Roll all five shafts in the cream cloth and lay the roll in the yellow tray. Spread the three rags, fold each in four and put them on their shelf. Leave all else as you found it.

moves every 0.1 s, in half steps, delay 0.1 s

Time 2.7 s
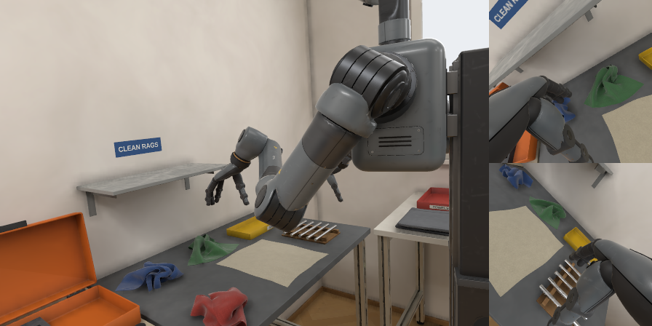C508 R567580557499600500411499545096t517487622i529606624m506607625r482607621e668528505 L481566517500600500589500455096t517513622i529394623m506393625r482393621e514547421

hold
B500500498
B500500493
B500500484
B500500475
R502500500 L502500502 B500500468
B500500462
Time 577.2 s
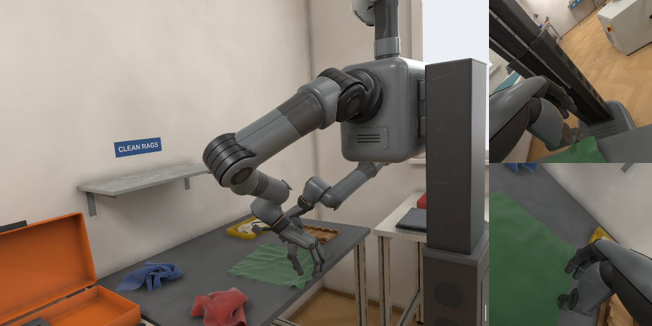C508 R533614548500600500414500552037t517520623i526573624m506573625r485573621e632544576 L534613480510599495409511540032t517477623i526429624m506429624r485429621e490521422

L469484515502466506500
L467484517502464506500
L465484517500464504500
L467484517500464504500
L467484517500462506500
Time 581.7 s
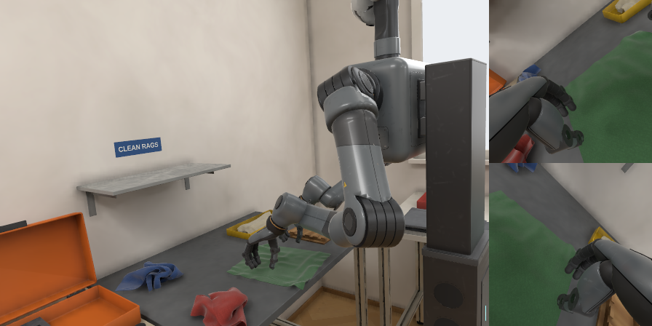C508 R533614548500600500414500552037t517520623i526573624m506573625r485573621e632544576 L505614500499600500585501447036t517479623i526427624m506427624r485427621e555553402

hold
R500502500 L498502500
R500514498 L498516500
R502528498 L496530500500498500500
R502532498 L496534500
R502528498 L496530500
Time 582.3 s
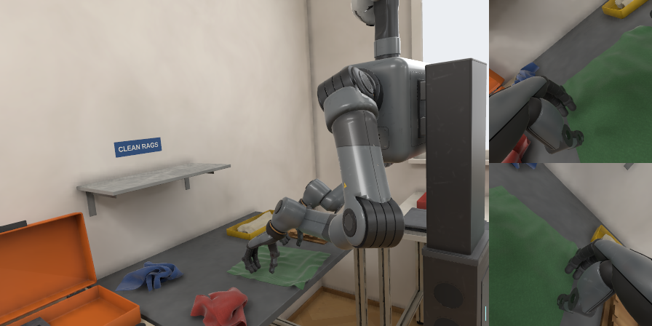C508 R533618548500600501414500552037t517520623i526573624m506573625r485573621e632546574 L504620500499600500585501448036t517479623i526427624m506427624r485427621e555554403

R502516498 L498518498
hold
hold
R500500500
R500502500 L500502500
R500508500 L500508500
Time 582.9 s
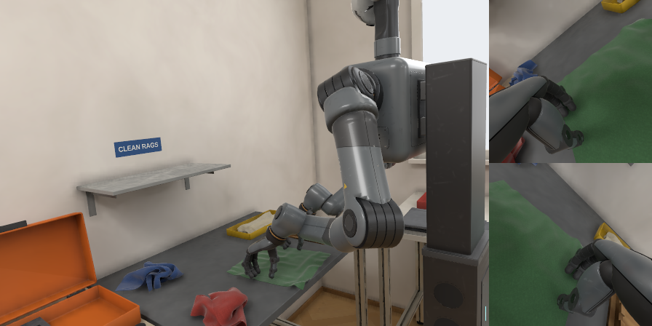C508 R533621547500600500414500552037t517520623i526573624m506573625r485573621e632546573 L504622500499600500585501448036t517479623i526427624m506427624r485427621e555555404

R500514500 L500512500
R500514500 L500512500
R502512498498500500500 L500512500
Rt501503500r500496500 L500512500
Rt501506500i500498500m500499500r500495500 Lt501500501
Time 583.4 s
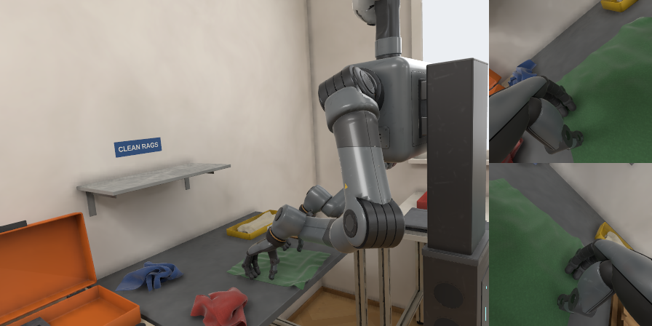C508 R533622547499600500414499552036t516520623i526573624m506573624r485573621e632547573 L504623500498600500585502448036t516479623i526427624m506427624r485427621e555555404

Rt501509499i500496500m500498500 L500510498t502500501
R500510500m500498500 L500510498
Rt501504500m500498500r500498500 L500510498500498500500
Rr500498500
Rt500498501r500498500 Lt502501500
